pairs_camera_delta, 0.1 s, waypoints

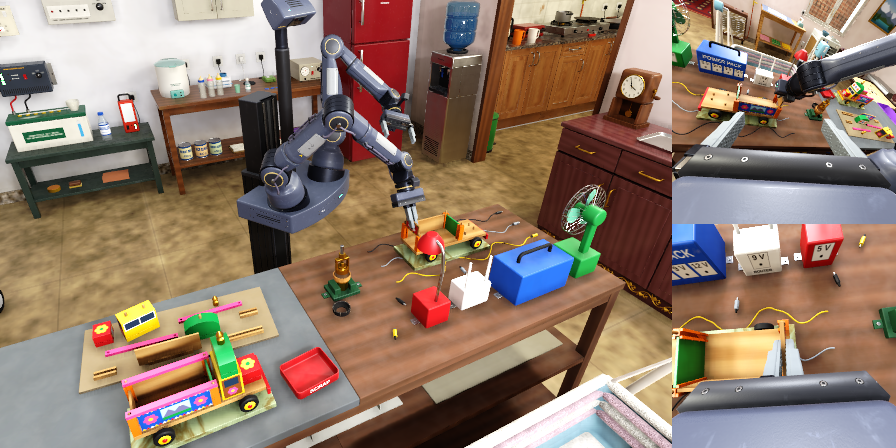R 275 1 1581, 23 97 4, -91 23 -35, 5. L 249 -338 1741, 11 82 -56, -92 -13 -37, 110. Base. Camera 995, 0 -85 -53

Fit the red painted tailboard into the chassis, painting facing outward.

R: position x=-1 y=+7 z=+5 rotation rx=-1.3 ry=+0.3 rz=-0.5 grip=-5 | L: position x=-1 y=+0 z=-1 rotation rx=+0.0 ry=+0.1 rz=-0.1 | base forward=+0 left=+0 turn_left=+0.0
